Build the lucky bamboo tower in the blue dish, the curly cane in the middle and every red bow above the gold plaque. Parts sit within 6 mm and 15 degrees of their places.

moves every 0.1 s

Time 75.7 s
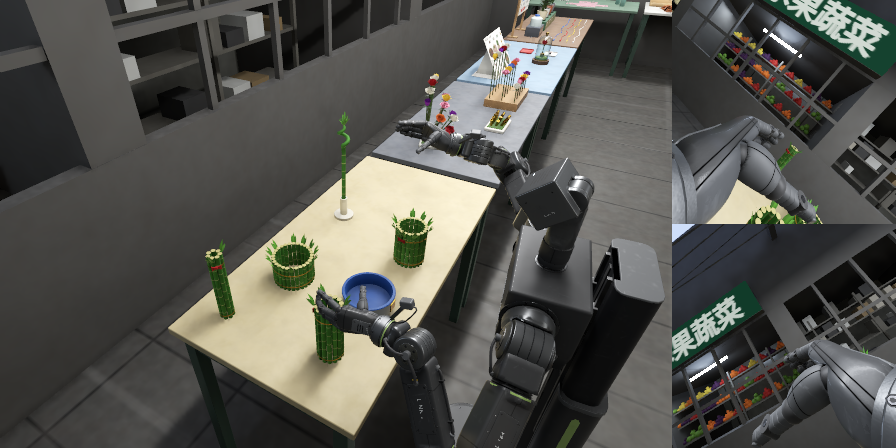C537 R548626520411503455458458581081t513490603i518589604m503590605r489590602l476588586e643677563 L500672420474507596596510526081t513510603i518411604m503411605r489410602l476412586e555730341

R501501500 L501501500
B502504503
B505513509
L499501498 B510525517
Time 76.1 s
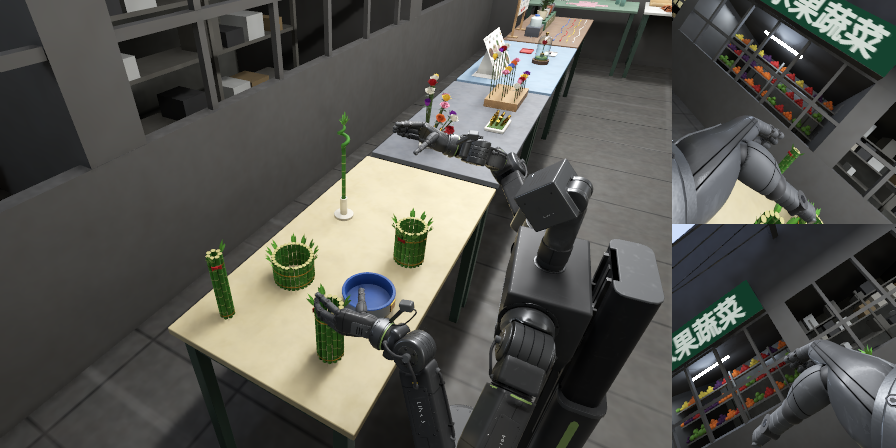C537 R545627517411502454457458580081t513490603i518589604m503590605r489590602l476588586e640677561 L498671416472507596596510527081t513510603i518411604m503411605r489410602l476412586e554730338

B515536526
B519546533
B521553537
B522556540
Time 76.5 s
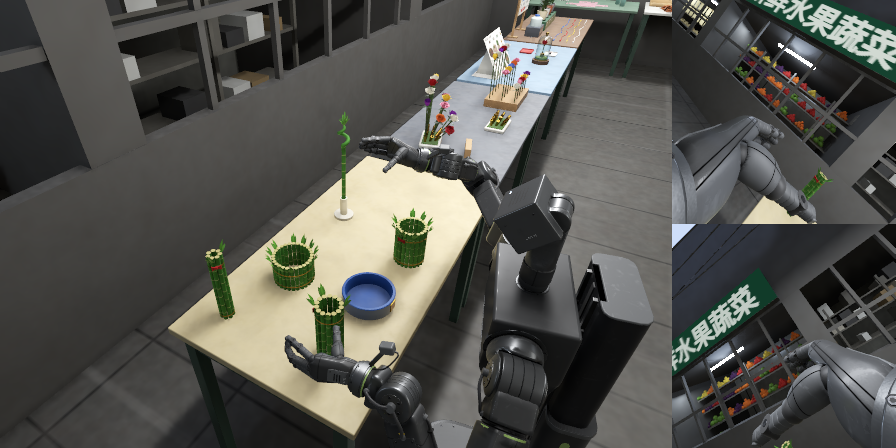C537 R519627491417503445449458575081t513490603i518589604m503590605r489590602l476588586e613677547 L483672386462507592592510537081t513510603i518411604m503411605r489410602l476412586e549730317

B522556541
R502500499 B521554539
B520549534
B517541529
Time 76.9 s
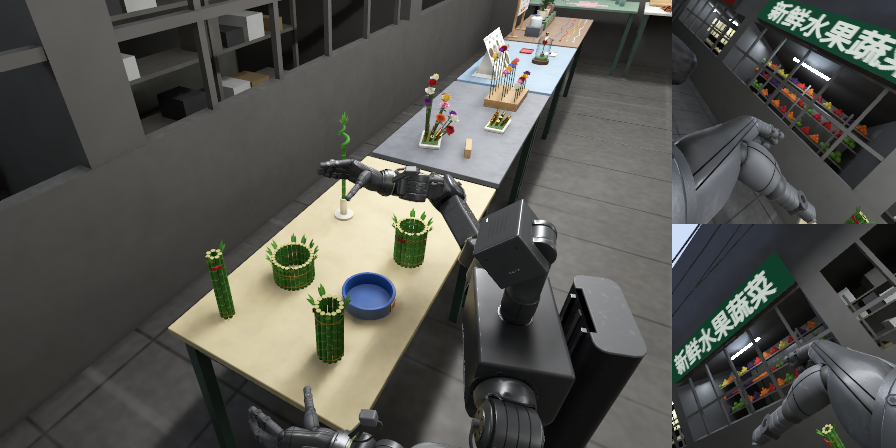C537 R495627460423503436441458569081t513490603i518589604m503590605r489590602l476588586e581677527 L471672352452507587588510547081t513510603i518411604m503411605r489410602l476412586e544730291

B512530522
B507518513
hold
hold
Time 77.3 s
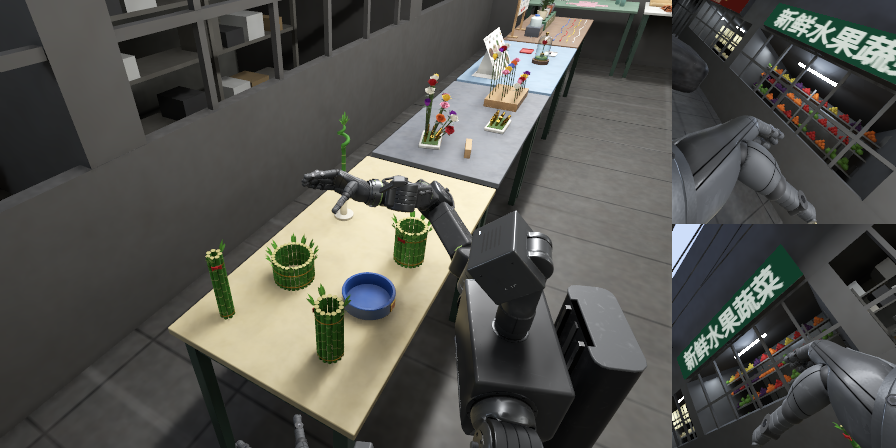C537 R490626451425503433439458567081t513490603i518589604m503590605r489590602l476588586e570677518 L469672342449507586586510550081t513510603i518411604m503411605r489410602l476412586e544730280

hold
hold
hold
L501501499
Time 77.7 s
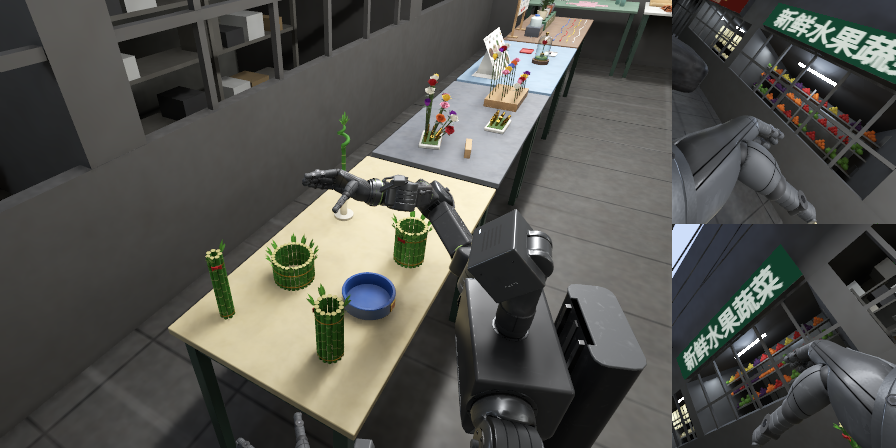C537 R490627451425503433439458567081t513490603i518589604m503590605r489590602l476588586e570677518 L469672342449507586586510550081t513510603i518411604m503411605r489410602l476412586e544730281

hold
hold
hold
R497509508501501498500t500501500i500499500m500499500r500499500l500499500
R494519517502501496500t500506501i500494501m500493500r500493500l500495503
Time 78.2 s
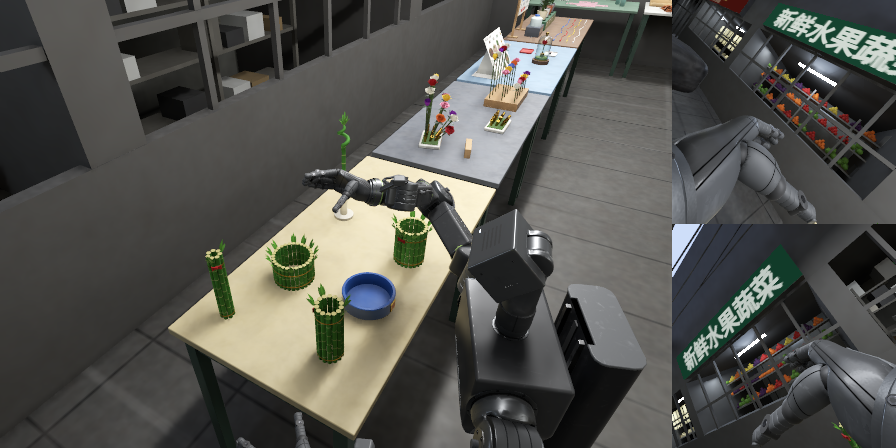C537 R490627452425503434439458567081t513490603i518589604m503589605r489590602l476587586e571677518 L469672342449507586586510550081t513510603i518411604m503411605r489410602l476412586e544730281

R489531530504502493500t500511501i500488501m500488500r500488500l500492504
R485540538505503490500t500515501i500486501m500488500r500488500
R482545544506504488500i500489500m500489500r500489500l501493503
R481548546506505487500t500509500i500497500m500498500r500495500l501494502
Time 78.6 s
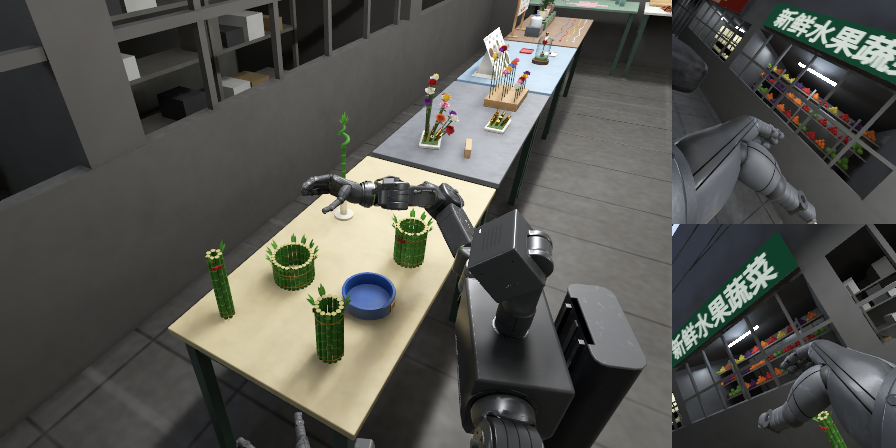C537 R485638462424513436437461567058t513504605i518574606m503576605r490576602l477579590e579681520 L469672342449507586586510550081t513510603i518411604m503411605r489410602l476412586e544730281

R481550547507505486500t500501500m500499500r500499500l500494502
R481550548507505485500t500505500i500498500m500498500r500498500
R481550548507505484500t501516499i500491500m500494500l500499500
R480550548507506483500t500500499i500501500m500499500r500498500
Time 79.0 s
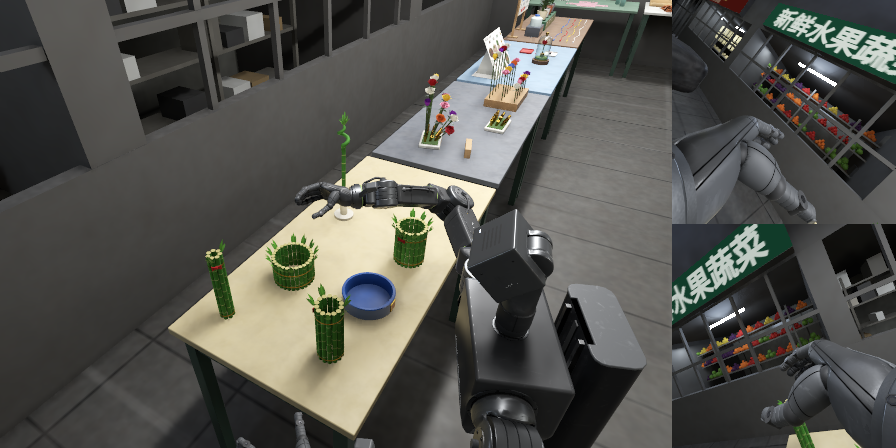C537 R479654478425530441434467568047t513512605i518570606m503573605r490573602l477574592e587683520 L469672342449507586586510550081t513510603i518411604m503411605r489410602l476412586e544730281

R480550547507506482500t500495500i500501500m500499500
R480550547506506482500
R480549547506506482500
R480550547506506482500t500499500
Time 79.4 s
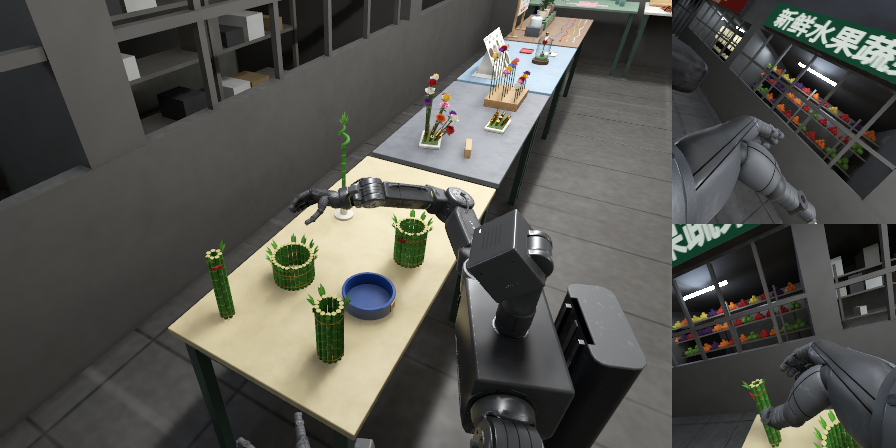C537 R473670493429548448433475570052t513507605i518571606m503572605r490572602l477574592e587684520 L469672342449507586586510550081t513510603i518411604m503411605r489410602l476412586e544730281

R479550547506506482500
R479550547506506482500
R479550547506506482500
R479550547505506482500e475502497 Le500500500
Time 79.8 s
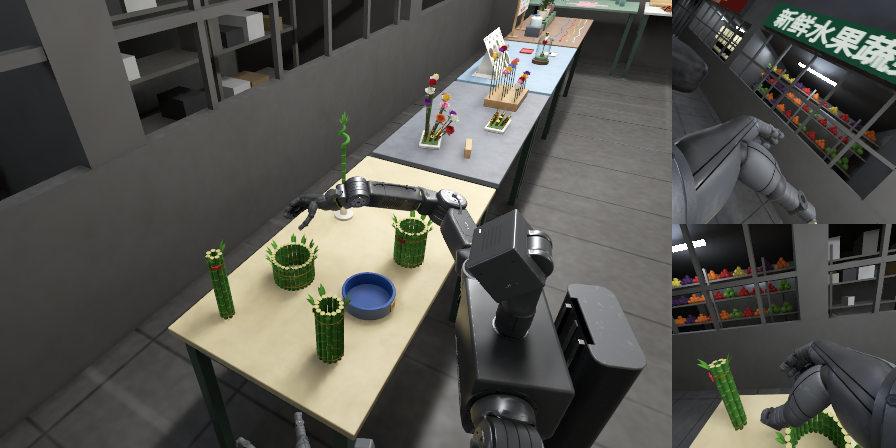C537 R466687509437564455433484572052t513507605i518571606m503572605r490572602l477574591e581686520 L469672342449507586586510550081t513510603i518411604m503411605r489410602l476412586e544730281

R479550547505506483500
R479549547505506484500
R480549546504505485500
R480547544504505486500
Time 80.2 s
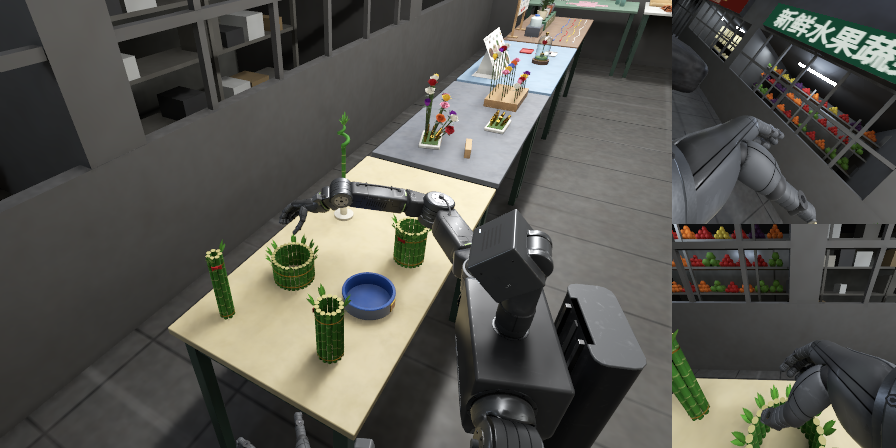C537 R460703524448576461435494575052t513507605i518571606m503572605r490572602l477574591e572687519 L469672342449507586586510550081t513510603i518411604m503411605r489410602l476412586e544730281

R483541539503504488500
R486534532503504491500
R490526524502503494500
R493519517502503496500
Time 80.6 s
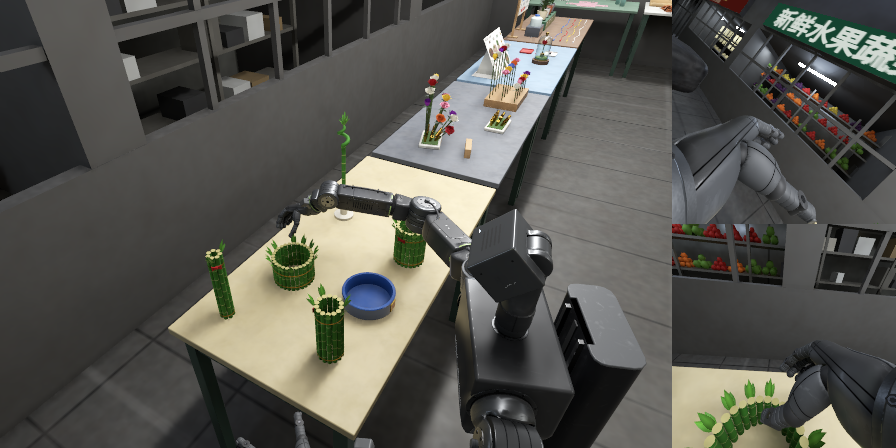C537 R455715536456583465437499578052t513507605i518571606m503572605r490572602l477574591e563689516 L469672342449507586586510550081t513510603i518411604m503411605r489410602l476412586e544730281

R496511510
R498506504501501499500
hold
hold
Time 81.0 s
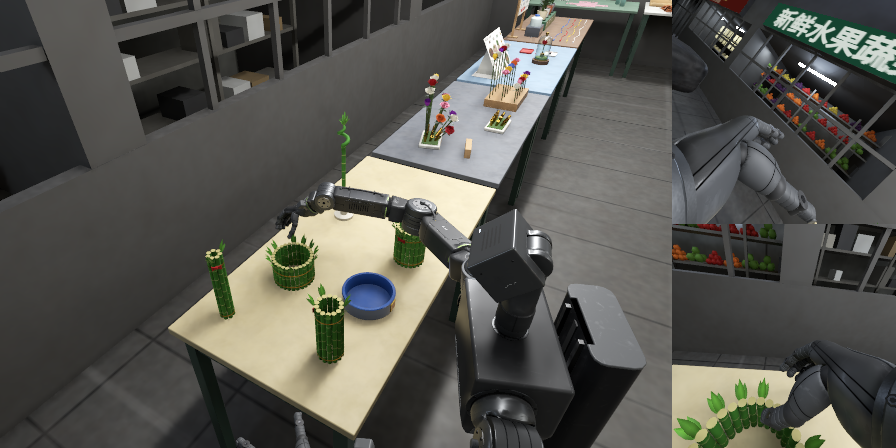C537 R454718538457584466438500578052t513507605i518571606m503572605r490572602l477574591e560690516 L469672342449507586586510550081t513510603i518411604m503411605r489410602l476412586e544730281

R501500500
hold
R501502500t500502500i500498500m500497500r500497500l500496500
R500511500t500508500i500493500m500492500r500492500l500491500
R499522501t500501500i500499500m500498500r500495500l500495500
R499531500t500510499i500495499m500498499r500495500l500496500
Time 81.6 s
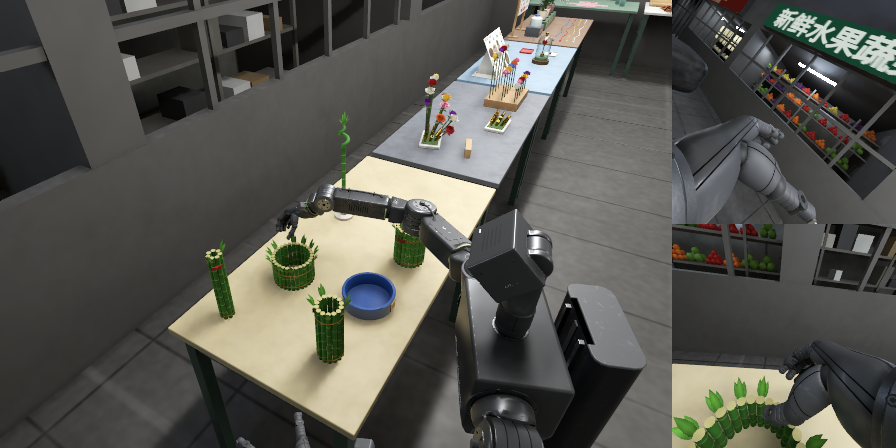C537 R454720538457584466438500579043t513512605i518567606m503567605r490566602l477567592e560691515 L469672342449507586586510550081t513510603i518411604m503411605r489410602l476412586e544730281

R500536500t500501500i500497500m500498500l500498500
R501536500t500504500i500495500m500495500r500495500l500496500
R501532500t500503500i500495500
R501526500t500502500i500498500m500499500
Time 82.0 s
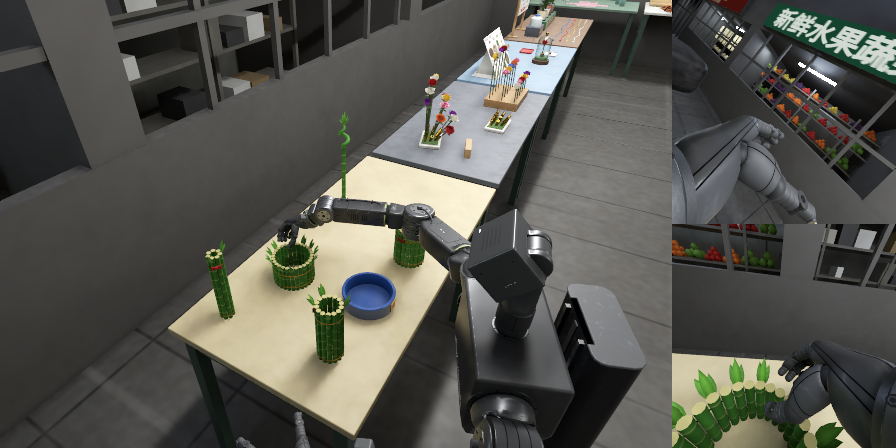C537 R454731539457584466438500578035t513515605i518563605m503563605r490562602l477564592e560695515 L469672342449507586586510550081t513510603i518411604m503411605r489410602l476412586e544730281

R501519500t501516497i500492499m500496499
R502512500t500501500i500499500m500498500
Rt500508498i500495499m500497499
Rt499494501i500503500m500500501
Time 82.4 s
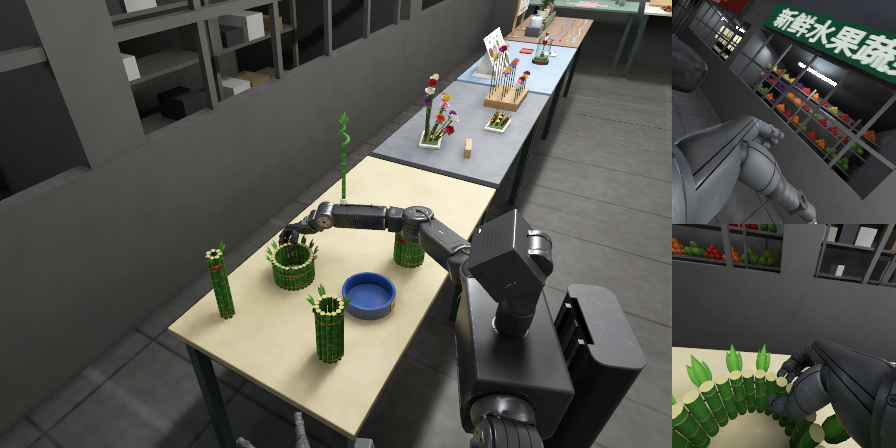C537 R454736539457584466438500578025t513522604i518558605m503561605r490561602l477563592e560696515 L469672342449507586586510550081t513510603i518411604m503411605r489410602l476412586e544730281

hold
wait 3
R501500499
hold
hold
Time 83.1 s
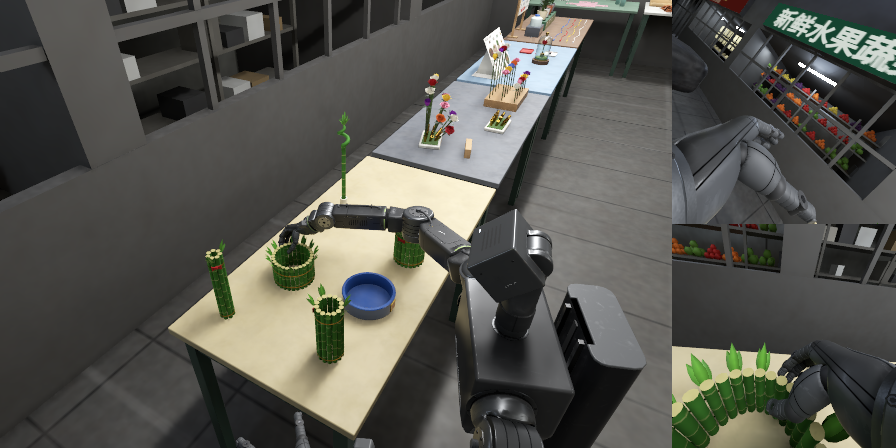C537 R454736538457584466438500579030t512518604i518561605m503561606r490561602l477563592e560697515 L469672342449507586586510550081t513510603i518411604m503411605r489410602l476412586e544730281

hold
Rt502512501i501493501m500492501r499492501
Rt502517499r499490499
Rt502518499i500493501m500491500r500490499
Rt501511498i499493500m500489498r501489497
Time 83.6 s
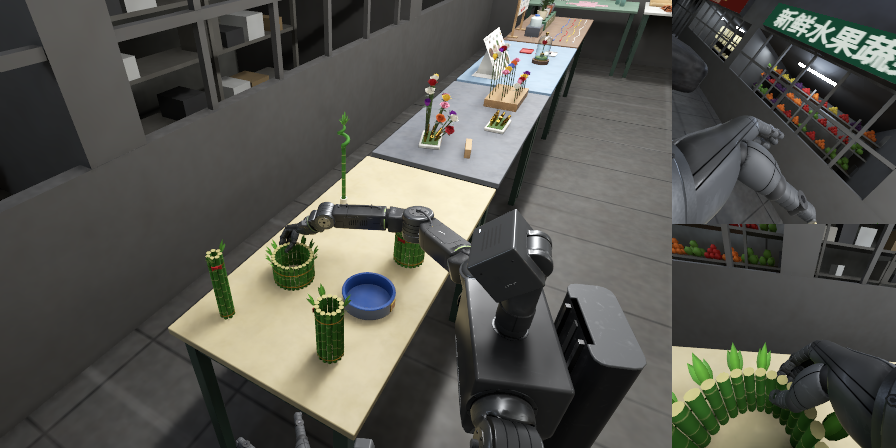C537 R454736538457584466438500578011t514531605i519555606m503553607r489552602l477563592e560697515 L469672342449507586586510550081t513510603i518411604m503411605r489410602l476412586e544730281

Rt502515496i499493500m500490497r501490497
Rt502518493m500488496
Rt501520492i500491498r501491497
Rt501521492i500490498r502490496
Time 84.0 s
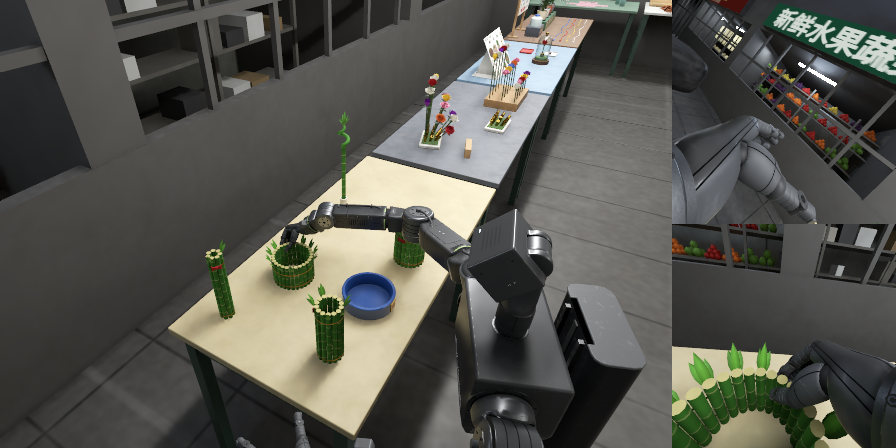C537 R454736538457584466438500578008t514531605i518553607m502550607r489546601l477563592e560696515 L469672342449507586586510550081t513510603i518411604m503411605r489410602l476412586e544730281

Rt500523491r502490496
Rt500525489m501491496r502489494
hold
hold
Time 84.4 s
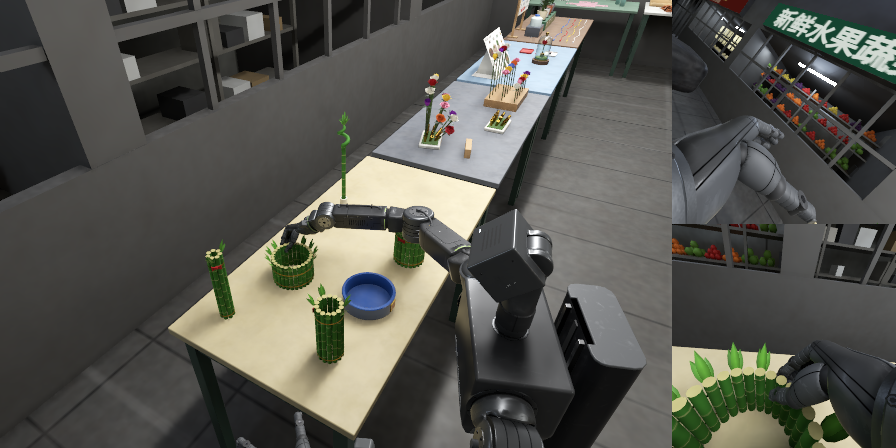C537 R454736539457584466438500578008t514530606i519552607m503549607r491544601l477563592e560697515 L469672342449507586586510550081t513510603i518411604m503411605r489410602l476412586e544730281

R501490499e501493501
R501480500
R501470500t497514494r499496498
R501467499t497519491r499494496
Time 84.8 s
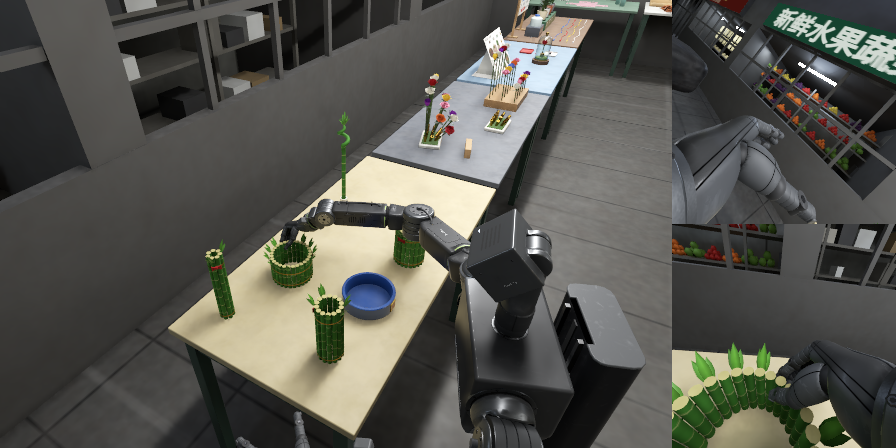C537 R454732539457584467438499579008t514529606i519551607m503549606r491544600l477563592e560694515 L469672343449507586586510550081t513510603i518411604m503411605r489410602l476412586e544730281

R502470499t497522489r500493495
R501476499t500529486i499495498r501491494
Rt502532484i500496499r502489494
R502492500
